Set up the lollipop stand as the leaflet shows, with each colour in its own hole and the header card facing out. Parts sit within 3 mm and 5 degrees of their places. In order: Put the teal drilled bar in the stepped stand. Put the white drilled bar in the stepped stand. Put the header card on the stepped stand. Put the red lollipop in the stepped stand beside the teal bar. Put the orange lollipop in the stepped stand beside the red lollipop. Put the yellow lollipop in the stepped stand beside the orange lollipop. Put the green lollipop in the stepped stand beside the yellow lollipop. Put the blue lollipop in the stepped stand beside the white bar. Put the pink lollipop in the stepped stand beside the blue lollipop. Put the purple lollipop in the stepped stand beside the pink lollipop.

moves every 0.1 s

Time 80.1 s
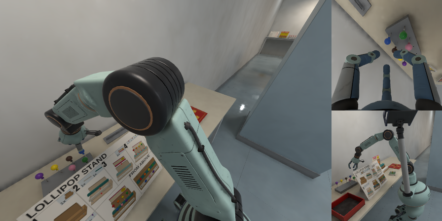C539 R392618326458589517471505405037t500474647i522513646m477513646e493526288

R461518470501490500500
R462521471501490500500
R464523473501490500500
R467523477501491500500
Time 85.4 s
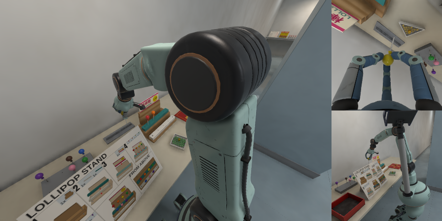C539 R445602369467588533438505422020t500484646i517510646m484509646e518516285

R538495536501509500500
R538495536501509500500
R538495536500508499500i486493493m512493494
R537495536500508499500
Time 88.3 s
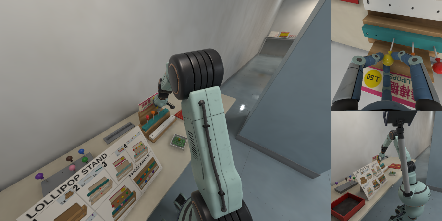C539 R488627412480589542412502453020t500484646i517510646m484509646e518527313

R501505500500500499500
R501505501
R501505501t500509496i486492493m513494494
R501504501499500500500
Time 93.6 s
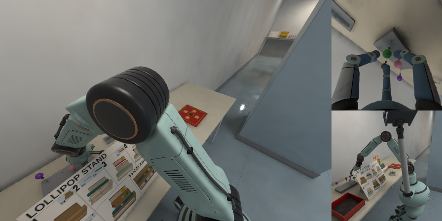C539 R398638319464590524459507409037t500474646i523513646m477513646e488529287

R492517504500500501500
R494514503
R495511502
hold
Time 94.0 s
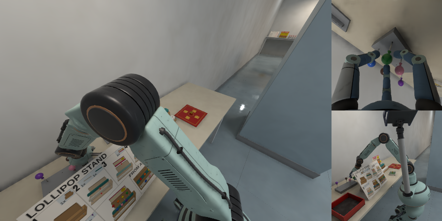C539 R395644321463590524459507409037t500474646i523513646m477513646e484533289

R499502501
hold
hold
Rt500505500i497498500m504498500
hold
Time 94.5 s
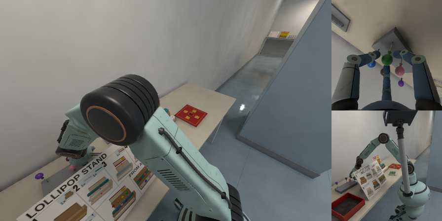C539 R395645321463590524459507409033t500476646i521513646m479512646e483533289

Rt500505500i497498500m504498500
Rt500505500i496498500m504498500
Rt500505500i496498500m504498500
Rt500505500i496498500m504498500
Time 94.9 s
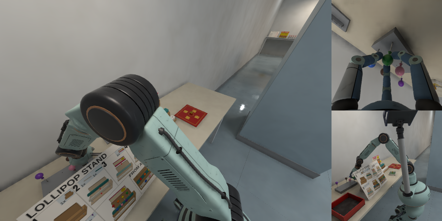C539 R395644321463590524459507409023t500482647i518511647m483510647e483533289

Rt500501500i500499500m501499500
Rt500504498i495496497m506496497
Rt500508496i489493494m511493494
Rt500511495i486492493m514492493
R500499500m513493493
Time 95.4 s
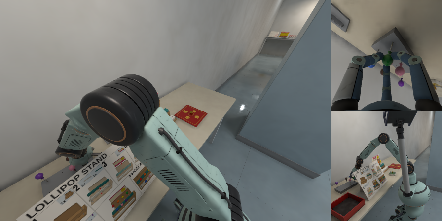C539 R395644321463590524459507409020t500483646i517509646m484509646e483533289

R500498500
R500495500i488493494
R500485500
R502474501
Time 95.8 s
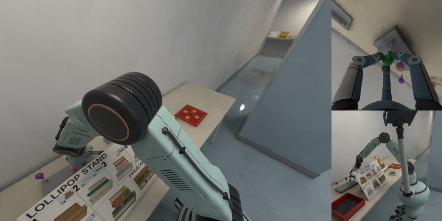C539 R395640321463590524459507409020t500483646i517509646m484509646e485532288

R508464507500501500500
R514460514500503500500
R521462521500504500500
R526467526500505500500
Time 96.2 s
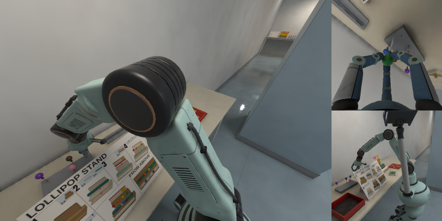C539 R402623328463589525455507411020t500483646i517509646m484509646e495525287

R529469529500506500500
R530471531500506500500
R531475532500506499500
R533478534500506499500
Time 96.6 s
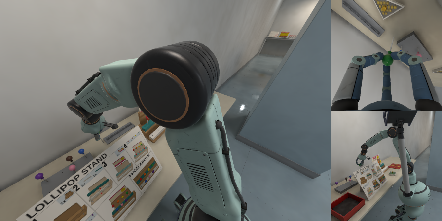C539 R416611342466590528447506415020t500483646i517509646m484509646e506520286

R534483535500506500500
R535488535500506500500
R535491535500506500500
R536494536500506500500i487494494
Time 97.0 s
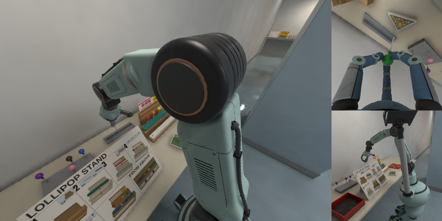C539 R432606358467590530440505420020t500483646i517509646m484509646e513517287

R536495536500506500500
R536495536500506500500
R536494536500506500500
R536494536500506499500
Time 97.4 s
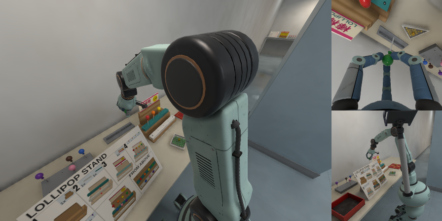C539 R448603374469590532433504426020t500483646i517510646m484509646e516517288

R536495537500506499500
R536495537500506500500
R536495537501506500500
R536495536501506500500
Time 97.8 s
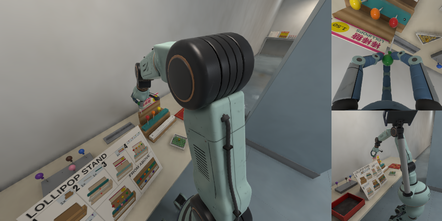C539 R464601390472590535427504432020t500483646i517510646m484509646e517518293

R536494536500506500500
R537494537500506500500
R536495537501506500500
R536496536500506500500
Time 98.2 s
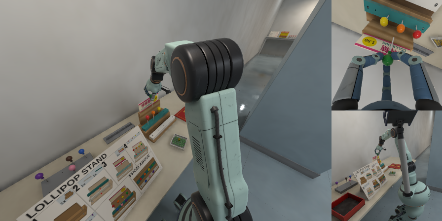C539 R480599407475589537421503438020t500483646i517510646m484509646e519521301

R535497535500506500500
R535503535501507500500
R528519529501507500500
R520534521500506500500
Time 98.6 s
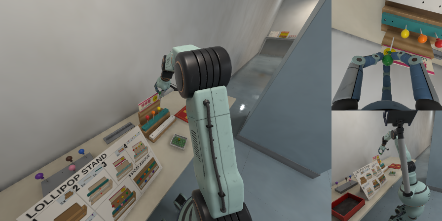C539 R493604421478590539416503446020t500483646i517510646m484509646e521526312

R513542513500506500500
R507543507500505500500
R503534502
R501524500
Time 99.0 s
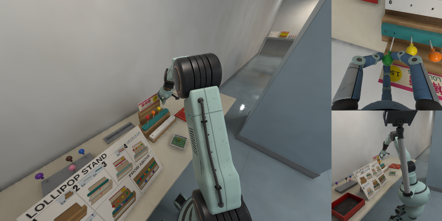C539 R496619424480590539413502451020t500483646i517510646m484509646e521531319

R500512500
hold
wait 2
R500501500
R501503500501500501500
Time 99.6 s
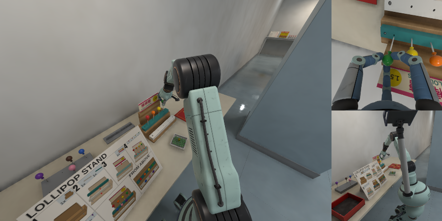C539 R496622424480590540413502451020t500483646i517510646m484509646e521531320

R502505500
R502505501500500501500
R501505501
R500504501
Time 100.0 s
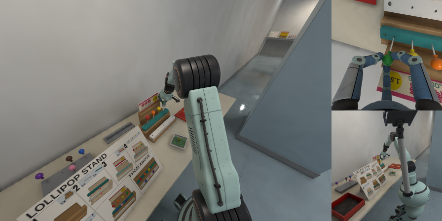C539 R497625424479589540413501451020t500483646i517510646m484509646e521532321

R500504500
R500504500
R500504500
R500504500
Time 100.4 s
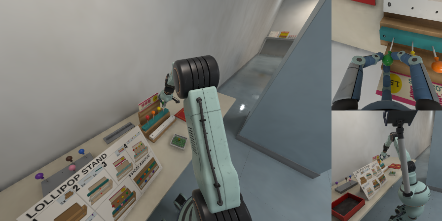C539 R497627424479589540413501451020t500483646i517510646m484509646e521532321

R500505500
R501505500
R501505501
R501506501499500499500
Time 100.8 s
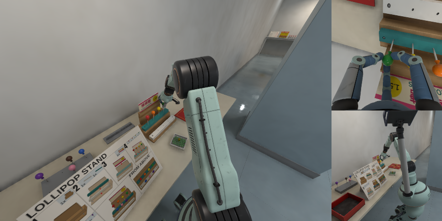C539 R497629424479589540413501451020t500483646i517510646m484509646e521533322

R501505501
R501503500
R500501500
R500501500
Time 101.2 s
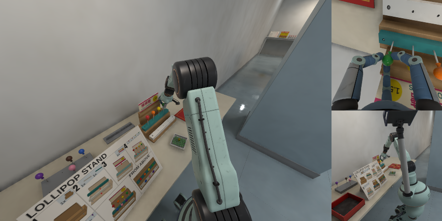C539 R497630424480590539413502451020t500483646i516510646m484509646e521534323

hold
hold
Rt500507497i491496496m509496496
Rt500502499i497499499m503499499
Rt500499500i501500500m499501500
